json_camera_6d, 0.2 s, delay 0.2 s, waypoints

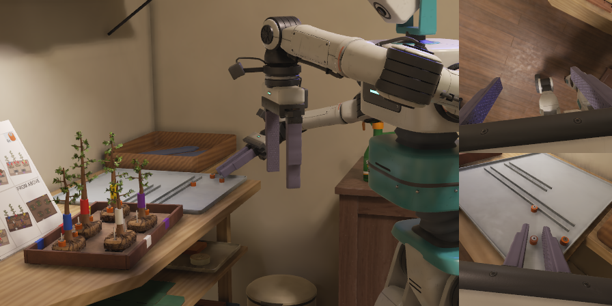R -20 55 2319, -80 57 -20, -36 -18 92, 25. L 100 38 1433, 2 98 20, -20 -19 96, 128. Base. Camera 559, -2 -98 -20
{"right": {"position": [-0.020, 0.055, 2.319], "rotation": [-0.485, -0.802, -0.348, -0.359, -0.181, 0.916], "gripper": 0.025}, "left": {"position": [0.100, 0.038, 1.433], "rotation": [-0.979, 0.060, -0.197, -0.205, -0.193, 0.959], "gripper": 0.128}, "base": [0.000, 0.000, 0.000]}

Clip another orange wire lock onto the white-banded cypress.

{"right": {"position": [-0.019, 0.068, 2.322], "rotation": [-0.487, -0.800, -0.350, -0.361, -0.181, 0.915], "gripper": 0.000}, "left": {"position": [0.099, 0.038, 1.432], "rotation": [-0.978, 0.060, -0.197, -0.205, -0.194, 0.959], "gripper": 0.128}, "base": [0.000, 0.000, 0.000]}
